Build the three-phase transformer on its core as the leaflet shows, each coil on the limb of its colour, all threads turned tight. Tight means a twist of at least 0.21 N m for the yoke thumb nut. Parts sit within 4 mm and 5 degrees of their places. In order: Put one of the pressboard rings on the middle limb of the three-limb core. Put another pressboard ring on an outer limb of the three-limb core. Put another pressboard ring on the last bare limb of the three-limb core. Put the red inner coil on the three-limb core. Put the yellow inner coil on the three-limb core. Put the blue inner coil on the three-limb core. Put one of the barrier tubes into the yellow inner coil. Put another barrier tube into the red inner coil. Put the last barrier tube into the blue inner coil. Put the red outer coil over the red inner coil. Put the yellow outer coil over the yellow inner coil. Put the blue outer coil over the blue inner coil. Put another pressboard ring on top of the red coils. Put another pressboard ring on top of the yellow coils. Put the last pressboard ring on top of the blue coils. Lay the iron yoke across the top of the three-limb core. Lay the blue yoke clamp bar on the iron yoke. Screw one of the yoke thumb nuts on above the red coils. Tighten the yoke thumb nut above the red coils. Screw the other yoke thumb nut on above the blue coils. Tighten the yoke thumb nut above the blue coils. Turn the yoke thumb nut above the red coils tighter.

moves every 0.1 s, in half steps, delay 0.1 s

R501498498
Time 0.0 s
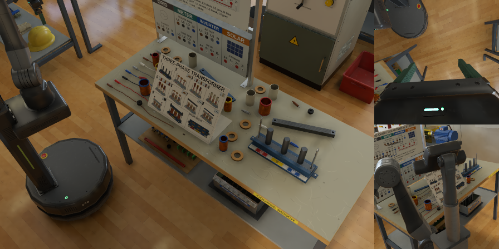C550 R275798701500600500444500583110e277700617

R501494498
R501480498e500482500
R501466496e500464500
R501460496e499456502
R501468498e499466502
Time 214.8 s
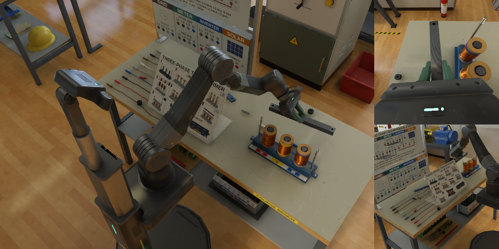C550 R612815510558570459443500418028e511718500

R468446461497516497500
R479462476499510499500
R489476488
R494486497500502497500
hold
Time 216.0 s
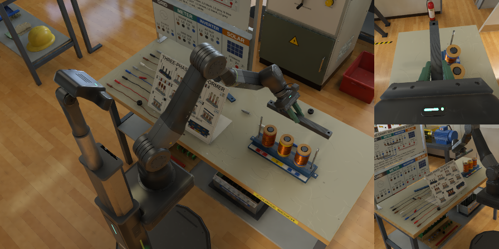C550 R607806502554569452434500425028e507713497

R482492487500500500500
R469492471
R463492461
R463494464
R464494465499502499500
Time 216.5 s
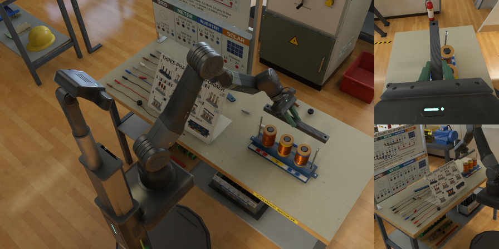C550 R601807495554570453434500425028e504709493

R465494467
R472498474
R482502484
R490504496
R494506500
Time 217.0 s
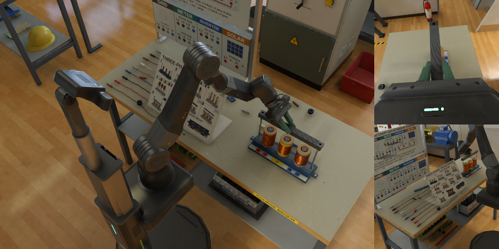C550 R596809489554569452434500425028e502707490

R496508501
R496510501
R496518501
R494526500
R494528500
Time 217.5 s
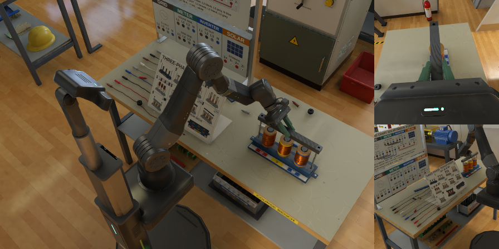C550 R596816489554569452434500425027e506709491

R494526503
R494518503
R496510501
hold
hold
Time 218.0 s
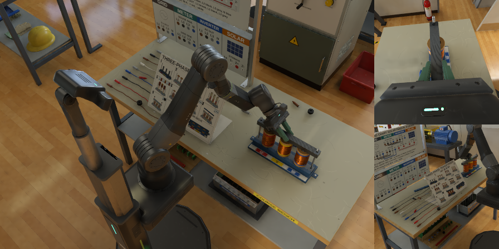C550 R596821489554569452434500425028e509712493

R496504498501500501514
hold
hold
hold
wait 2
R499494499
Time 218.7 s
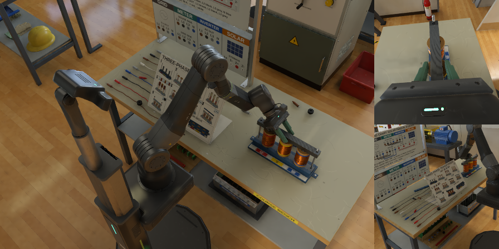C550 R595822489554569452434500425042e509713493

R499472499
R496448501500502500500
R489426508500510500500
R483418519500520500500
R475436532500530500500
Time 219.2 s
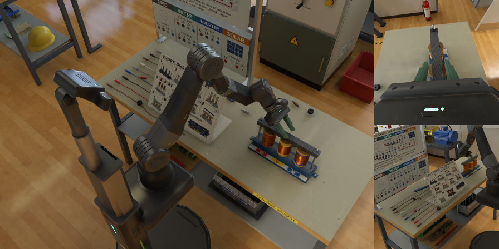C550 R594810490552569450430500429042e502707492

R470462538499536501500
R467480540499538501500
R467488540500538500500
R465494539500538500500
R464496540500538500500
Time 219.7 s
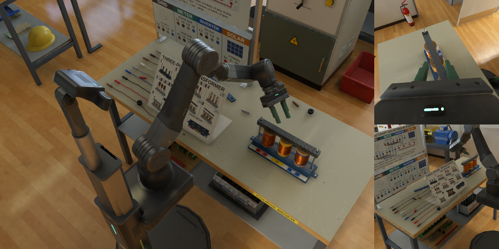C550 R587802501532570436411500455042e502712501

R465498542499540501500
R467498543499540501500
R468500542500538500500
R465498542500538500500
R465498542501538501500
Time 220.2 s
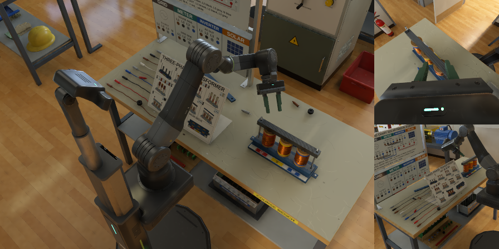C550 R578802512507569428401500490042e506720511

R467500543504538502500
R467500543508538500500
R468500545511536497500
R469500543514536497500
R469502543516534496500
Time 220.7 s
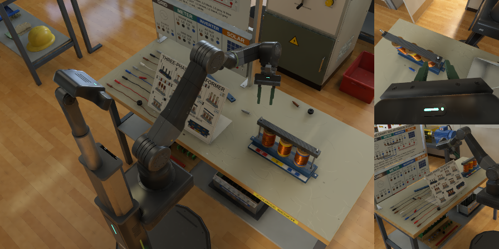C550 R569802525483574435403499524042e508725516

R472500543514534495500
R471500545514536495500
R471500545513536493500
R471500545511536495500
R471500547509536495500
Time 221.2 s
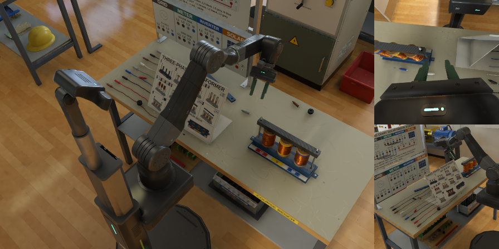C550 R562802537469583453416500554042e507725516

R471500547507538496500
R471500547506538497500
R472498546503538497500
R471498547501538499500
R471498547500538500500
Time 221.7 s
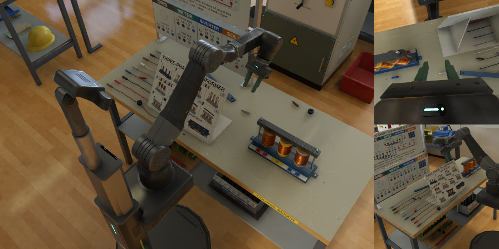C550 R555803551458585469440499580042e506725518

R471498547500538503500
R469498546500538503500
R469498546498538504500
R469496546498538507500
R471498547498536510500
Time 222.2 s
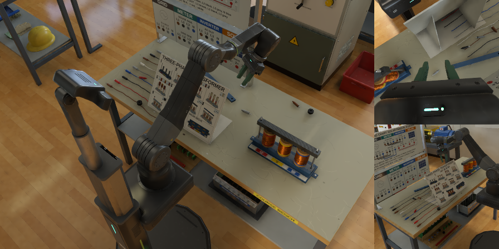C550 R546802565446583487476500597042e506726519

R472496546498536513500
R471496545500536514500
R472496543501534516500
R472496543502534517500
R474496545502534517500
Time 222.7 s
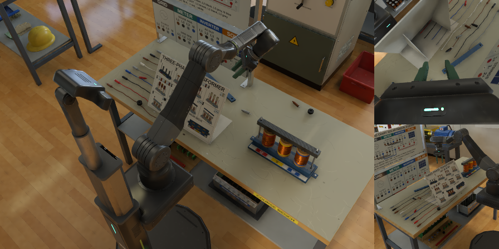C550 R539802578434575506508500600042e507728520

R475494546503536514500
R474496548503536511500
R474496548503538506500
R475498549503538503500
R478496549501538501500
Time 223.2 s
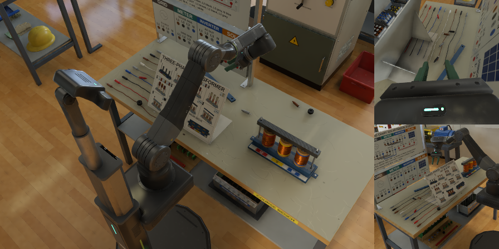C550 R533801590433569528538500592042e504724518

R478498549500538500500
R478500549500538500500
R478504549500538500500
R479512548500538500500
R476524548501538499500
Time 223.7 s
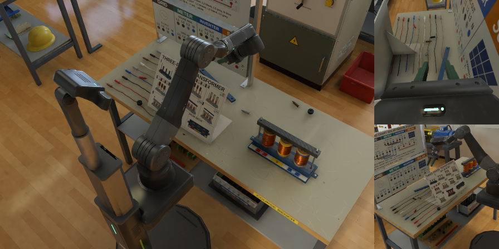C550 R528802604446569549568501573042e497718518

R479550545501538499500
R482572539500532500500
R488592525500522500500
R493602513
R497604503501504499500
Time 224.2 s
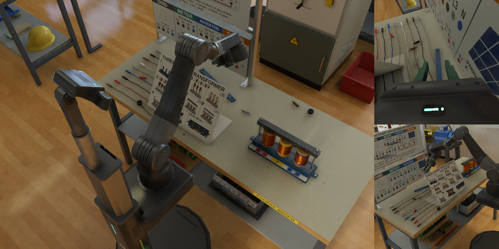C550 R523820614462569562585501552042e495723524

R499598499
R499574496
R500548497
R500522497
R499506499
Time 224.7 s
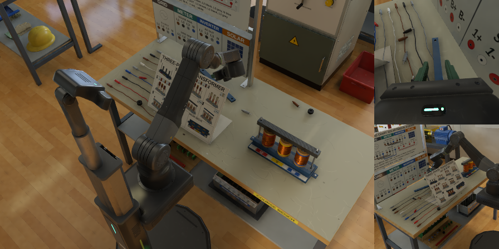C550 R523841614462569562586500552042e500732530

hold
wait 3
R500498497
R502500496
hold
hold
